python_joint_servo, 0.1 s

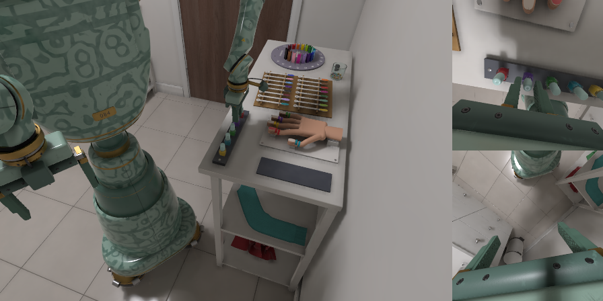R joints 102 40 -107 120 -117 92 -129, 380 -154 1059, 0 0 -100, 0 100 0, 110. L joints 3 89 -57 125 61 -54 -79, 192 411 854, 0 1 -100, 55 -84 -1, 25. Torso joints 424. Base. Camera 800 -73 1486, -56 40 -72, 59 81 0
right.servo_j([1.783, 0.706, -1.871, 2.096, -2.047, 1.598, -2.244])
right.gripper.move(0.110)
left.servo_j([0.050, 1.556, -1.003, 2.177, 1.062, -0.951, -1.374])
left.gripper.move(0.025)
torso.move(0.424)
base.move(0.000, 0.000, 0.000)

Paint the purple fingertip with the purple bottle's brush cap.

left.servo_j([0.050, 1.557, -1.003, 2.177, 1.061, -0.948, -1.588])
